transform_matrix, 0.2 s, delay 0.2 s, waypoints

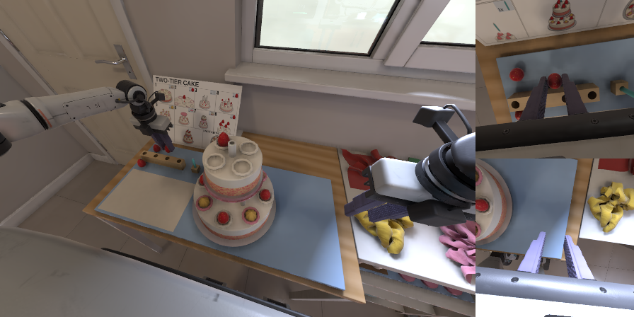R 347 -199 225, 18 0 -98, -1 -100 0, 36. L 537 437 76, 14 0 -99, 0 -100 0, 29. Base. Camera 146 20 553, 64 17 -75, 26 -97 0
right matrix: 0.984 -0.006 0.180 0.347 -0.005 -1.000 -0.003 -0.199 0.180 0.002 -0.984 0.225; gripper: 0.036
left matrix: 0.990 -0.004 0.139 0.537 -0.005 -1.000 0.001 0.437 0.139 -0.001 -0.990 0.076; gripper: 0.029
base: 0.000 0.000 0.000

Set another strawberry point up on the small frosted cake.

left matrix: 0.990 -0.003 0.143 0.525 -0.004 -1.000 0.002 0.395 0.143 -0.003 -0.990 0.159; gripper: 0.027
base: 0.000 0.000 -0.001
